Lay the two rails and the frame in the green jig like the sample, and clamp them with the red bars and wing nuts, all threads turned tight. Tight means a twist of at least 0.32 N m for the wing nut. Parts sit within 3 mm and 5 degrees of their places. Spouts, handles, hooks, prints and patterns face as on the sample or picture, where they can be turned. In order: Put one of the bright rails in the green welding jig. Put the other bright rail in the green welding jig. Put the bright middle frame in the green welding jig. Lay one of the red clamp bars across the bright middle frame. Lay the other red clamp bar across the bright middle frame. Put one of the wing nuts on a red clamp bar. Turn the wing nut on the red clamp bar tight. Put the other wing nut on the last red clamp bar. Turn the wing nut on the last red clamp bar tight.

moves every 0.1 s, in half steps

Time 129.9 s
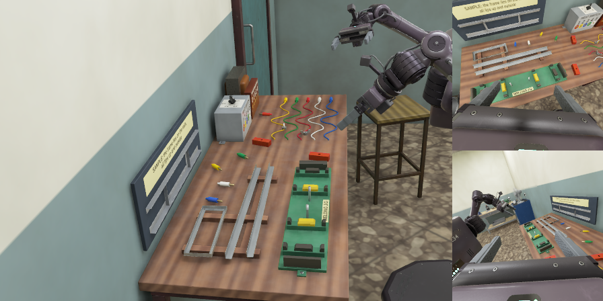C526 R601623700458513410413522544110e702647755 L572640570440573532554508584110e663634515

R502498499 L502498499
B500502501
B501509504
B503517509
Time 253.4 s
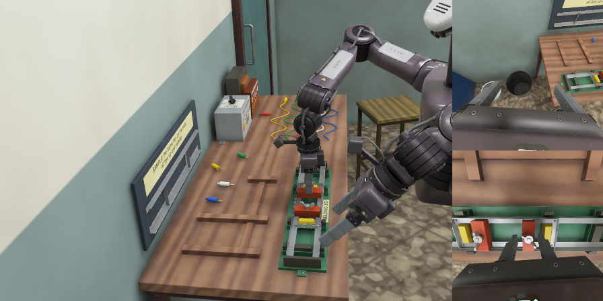C526 R547700584499600500512500599039e595604634 L538640449435573520537508593110e638634412

hold
hold
hold
hold
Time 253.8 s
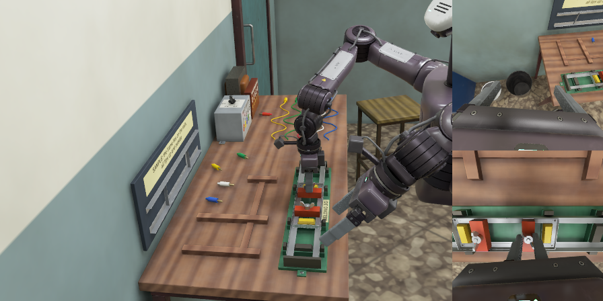C526 R547700584500600500512500599021e595605634 L538640449435573520537508593110e638634412

hold
hold
R503498501500522500500
R503498501500546500500
R503500501498568501500e500504500
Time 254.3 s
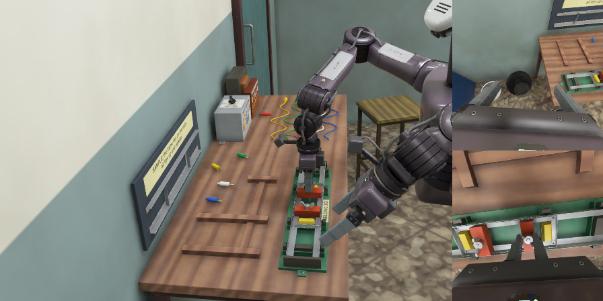C526 R547700584500600500528500596021e595606635 L538640449435573520537508593110e638634412

R504500498498584501500e501492497
R504498498499590498500
R504498498499592498500e496510502
R502498499498592501500e498498496
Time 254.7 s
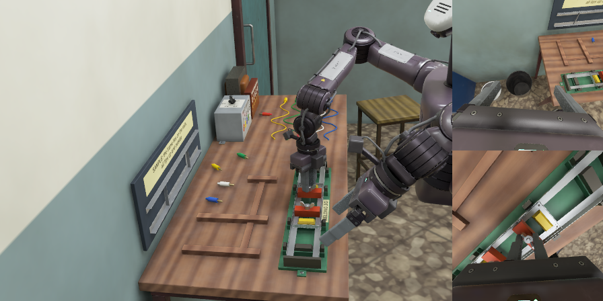C526 R547700584500600500582500558021e595606635 L538640449435573520537508593110e638634412

R502498499498592501500
R503498497500592500500e498506501
R503498497500592500500e498494495
R503498497498592501500
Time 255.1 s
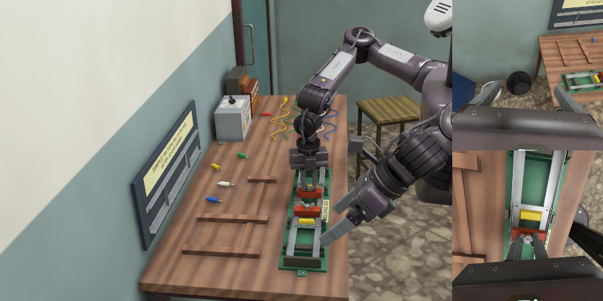C526 R548700585500600500600500492021e595605635 L538640449435573520537508593110e638634412

R502498495498590501500e499510503
R500498496500570500500
R502498499500478500500
hold
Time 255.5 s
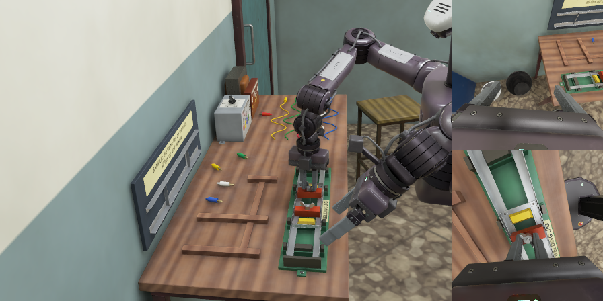C526 R548700584500600500594500465020e595606635 L538640449435573520537508593110e638634412

hold
hold
hold
R503496503500502500540
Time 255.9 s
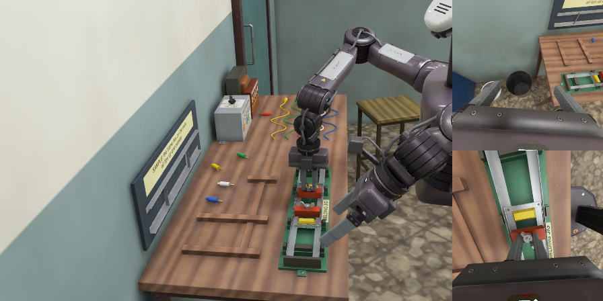C526 R548700584500600500595500470020e595606635 L538640449435573520537508593110e638634412

R503490503
R503480501e505480498
R502470499e507466492
R502462499498500501500e510468493
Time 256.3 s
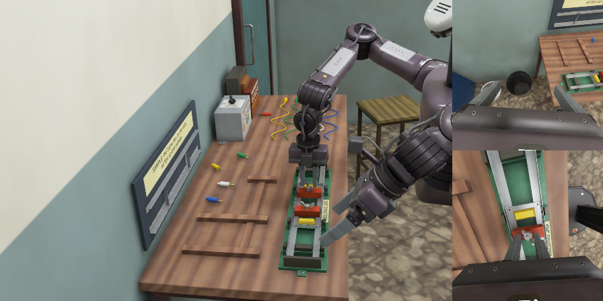C526 R548696584500600500595500470033e596602634 L538640449435573520537508593110e638634412

R501458497496500502500
R494452492494500505500
R486448484488500508500
R478442475479500512500
